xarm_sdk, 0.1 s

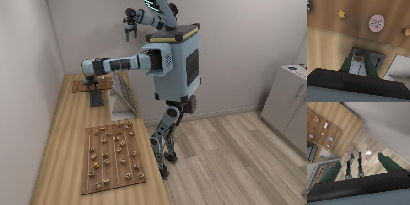R 481 -185 357, 0 0 -100, 0 -100 0, 110. L 565 272 28, -1 1 -100, -72 -69 0, 36. Base. Camera -521 1237 849, 39 -73 -56, -87 -49 2
right.set_servo_cartesian([480.6, -184.6, 356.7, -179.9, 0.0, 0.1])
right.set_gripper_position(850)
left.set_servo_cartesian([565.0, 271.8, 28.2, 179.9, 0.5, -46.4])
left.set_gripper_position(279)
base.move(0.0, 0.0, 0.0)

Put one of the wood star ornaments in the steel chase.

right.set_servo_cartesian([480.4, -184.6, 356.7, -179.9, 0.0, 0.1])
left.set_servo_cartesian([565.0, 271.9, 35.2, 179.9, 0.5, -46.4])
base.move(-0.1, 0.0, 0.0)
